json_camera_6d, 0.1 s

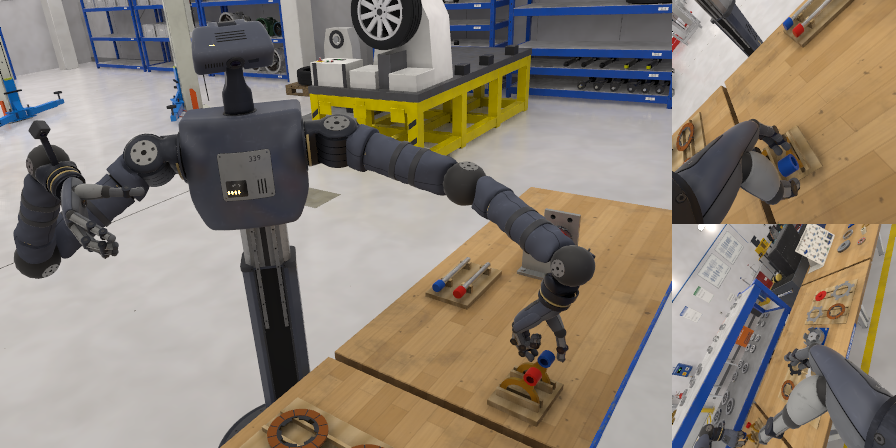R -363 -16 963, 98 16 -6, -16 73 -67, 96, tips 15 -12 123, 21 106 124, 4 106 125, -13 107 122, -28 104 102. L 416 257 1117, 31 93 20, 69 -8 -72, 43, tips 15 -18 124, 24 -75 125, 6 -76 125, -10 -40 67, -22 -39 60. Base. Camera 827, -8 -91 -41
{"right": {"position": [-0.363, -0.016, 0.963], "rotation": [0.066, -0.668, -0.741, -0.161, 0.726, -0.669], "gripper": 0.096, "thumb": [0.015, -0.012, 0.123], "index": [0.021, 0.106, 0.124], "middle": [0.004, 0.106, 0.125], "ring": [-0.013, 0.107, 0.122], "little": [-0.028, 0.104, 0.102]}, "left": {"position": [0.416, 0.257, 1.117], "rotation": [0.653, -0.362, 0.665, 0.690, -0.078, -0.720], "gripper": 0.043, "thumb": [0.015, -0.018, 0.124], "index": [0.024, -0.075, 0.125], "middle": [0.006, -0.076, 0.125], "ring": [-0.010, -0.040, 0.067], "little": [-0.022, -0.039, 0.060]}, "base": [0.000, 0.000, 0.000]}

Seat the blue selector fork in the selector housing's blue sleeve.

{"right": {"position": [-0.363, -0.015, 0.963], "rotation": [0.066, -0.668, -0.741, -0.160, 0.726, -0.669], "gripper": 0.096, "thumb": [0.015, -0.012, 0.123], "index": [0.021, 0.106, 0.124], "middle": [0.004, 0.106, 0.125], "ring": [-0.013, 0.107, 0.122], "little": [-0.028, 0.104, 0.102]}, "left": {"position": [0.417, 0.261, 1.118], "rotation": [0.653, -0.363, 0.664, 0.689, -0.079, -0.721], "gripper": 0.038, "thumb": [0.015, -0.023, 0.124], "index": [0.023, -0.071, 0.125], "middle": [0.006, -0.073, 0.125], "ring": [-0.010, -0.040, 0.065], "little": [-0.021, -0.039, 0.059]}, "base": [0.000, 0.000, 0.000]}
